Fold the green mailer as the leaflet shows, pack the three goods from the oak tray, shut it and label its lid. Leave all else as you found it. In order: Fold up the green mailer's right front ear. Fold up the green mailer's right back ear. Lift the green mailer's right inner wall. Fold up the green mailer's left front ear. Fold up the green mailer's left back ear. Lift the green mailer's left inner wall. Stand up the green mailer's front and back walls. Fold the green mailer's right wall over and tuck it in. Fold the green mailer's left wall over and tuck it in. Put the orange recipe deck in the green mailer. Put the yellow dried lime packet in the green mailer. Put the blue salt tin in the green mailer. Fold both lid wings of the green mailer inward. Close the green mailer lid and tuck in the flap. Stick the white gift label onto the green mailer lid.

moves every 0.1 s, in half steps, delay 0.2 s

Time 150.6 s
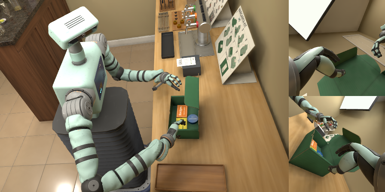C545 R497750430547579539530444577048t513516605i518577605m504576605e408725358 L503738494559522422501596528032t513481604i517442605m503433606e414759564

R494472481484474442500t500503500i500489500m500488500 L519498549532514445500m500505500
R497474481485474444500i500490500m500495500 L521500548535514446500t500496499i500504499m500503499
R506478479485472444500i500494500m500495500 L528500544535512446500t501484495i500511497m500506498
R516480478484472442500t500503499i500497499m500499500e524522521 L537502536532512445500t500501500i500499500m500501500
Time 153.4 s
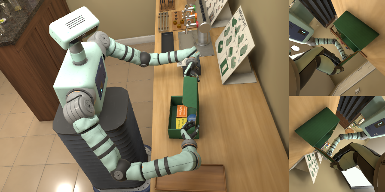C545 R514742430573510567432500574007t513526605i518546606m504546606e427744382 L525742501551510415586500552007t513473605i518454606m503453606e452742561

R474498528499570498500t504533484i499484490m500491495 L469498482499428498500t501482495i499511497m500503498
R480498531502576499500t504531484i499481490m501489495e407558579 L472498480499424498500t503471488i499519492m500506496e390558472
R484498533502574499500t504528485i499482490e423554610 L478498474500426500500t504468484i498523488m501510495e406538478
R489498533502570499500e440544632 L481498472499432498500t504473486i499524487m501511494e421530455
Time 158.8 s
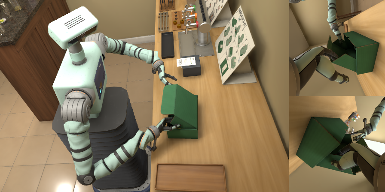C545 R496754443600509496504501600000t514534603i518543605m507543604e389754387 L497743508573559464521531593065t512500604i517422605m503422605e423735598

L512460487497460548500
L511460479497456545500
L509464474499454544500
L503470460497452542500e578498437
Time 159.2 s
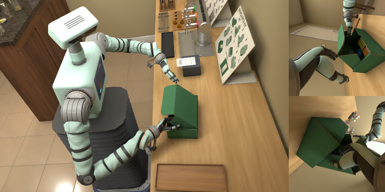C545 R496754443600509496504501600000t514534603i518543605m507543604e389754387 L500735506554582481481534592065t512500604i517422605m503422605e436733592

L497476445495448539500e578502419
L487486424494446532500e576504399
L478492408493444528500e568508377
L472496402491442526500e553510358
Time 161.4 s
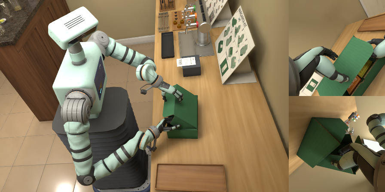C545 R496754443600509497503500600000t514534603i518543605m507544604e389754387 L493739469513599499407513535065t513500604i517422605m503422605e461735542

Rt500499500i500499500m502499500
Ri500501500m505501500
Rt500499500i500502500m502501500
Rt500499500i500502500m501502500
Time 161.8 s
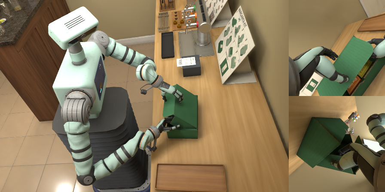C545 R496754443600509497503500600000t514531604i518544605m506544605e389754387 L493739469513599499407513535065t513500604i517422605m503422605e461735542

Rt500498500i500504500m501503500
Rt500491500i500510500m501509500
Rt500486500i500514500m499510500 Lt499500501
Rt499490501m498510501 L497498503
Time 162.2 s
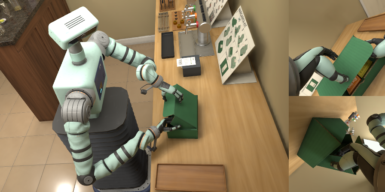C545 R497754443600509496504500600005t513529604i518547605m507547605e389754387 L493739469513599499407513535065t513500604i517422605m503422605e461735542

Ri499507501m498507501
Rm498504500
Rm498502500
hold
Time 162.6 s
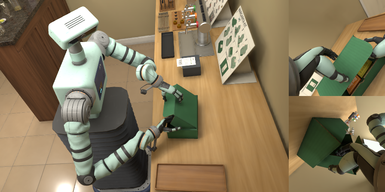C545 R497754443600509496504500600029t513518605i518560605m505559605e389754387 L493739469513599499407513535065t512500605i517422605m503422605e461735542

Rm499501500
R486496502 Lt500500499
R463492503
R449486497504498507500
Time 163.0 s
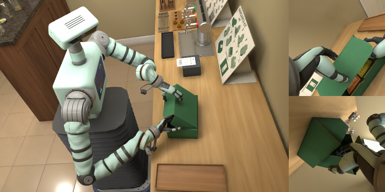C545 R494754443600509496504500600030t513518605i518561606m504561605e388754387 L493739469513599499407513535065t513500605i517422605m503422605e461735542

R450478485511492519500
R464472468521488533500
R485466455528484544500e532422394
R498462449531480550500e558386375
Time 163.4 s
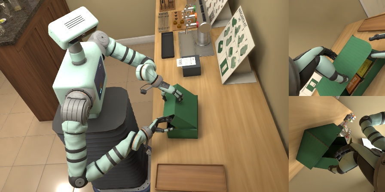C545 R486751439597523503499492600030t513518605i518561606m504561605e382747378 L493739469513599499407513535065t513500604i517422605m503422605e461735542

R501462449529480552500e561364385
R501470462522488537500e540398430 Lt500499501
R501482483510496518500 Li501502500
hold
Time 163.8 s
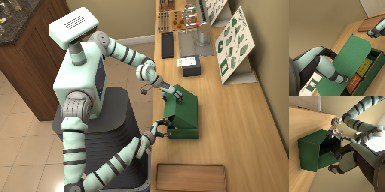C545 R485745429581554523493470595030t512518605i518561606m504561605e392723356 L493739469513599499407513535066t512500604i517421605m503422605e461735542

hold
hold
L500502500499498493500t500496500m500506500
L502508499498498486500t500491500m500511500
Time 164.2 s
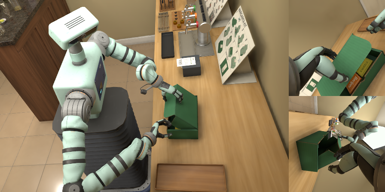C545 R485744429581554523493469595030t512518605i518561606m504561605e393721355 L493739469514599499407513535065t513499605i518421605m503422605e461735542

L497512500496498480500t500490500m500512500
L494514502496498474500t500490500m500499500
L493516504496500471500t500497500i499505501m500501500
L493518504495500470500t500498500i499506501
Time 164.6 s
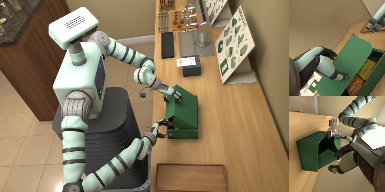C545 R485744429581554523493469595030t512518605i518561606m504561605e393721355 L493742469531595497410530533053t512491605i518423605m503428605e460736546

L494516502496502471500t501498500i500507500m500506499
L496516501496502474500t501497499e503492521
L497516503496500474500t500496500e503492519
L497514503496500474500t500494500i500504500m500504500
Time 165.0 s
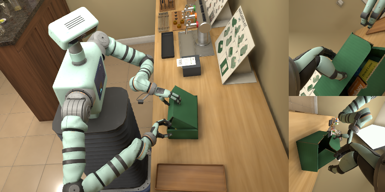C545 R485744429581554523493469595030t512518605i518561606m504561605e393722355 L493745469548588495418547533048t513490605i518428606m503431605e460736551

L497514503496500474500t500494500
L497514503496500477500t500494499i500505500m500504500
L495512504497500479500m500504500
L495512504497500479500i500505500m500504500
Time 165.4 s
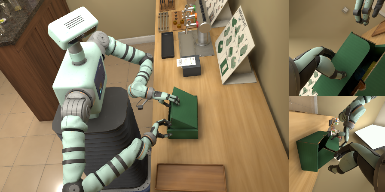C545 R485744429581554523493469595030t512518605i518561606m504561605e393722355 L493748469565575492430564531042t512487604i518430605m503434605e459736553

L493516504498500480500
L490520504498500483500t501496500e497504500
L490520504498500489500e497504500
L491516505497500497500e494506502
